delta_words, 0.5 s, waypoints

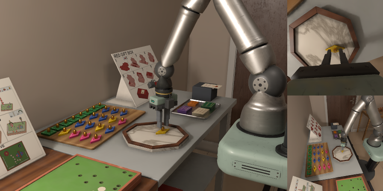R 84 477 1219, 0 100 0, 78 0 63, 26. Camera 526, 0 28 96, 100 -1 0

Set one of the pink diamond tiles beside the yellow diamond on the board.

R left 52 up 16 away 36 ccw 9
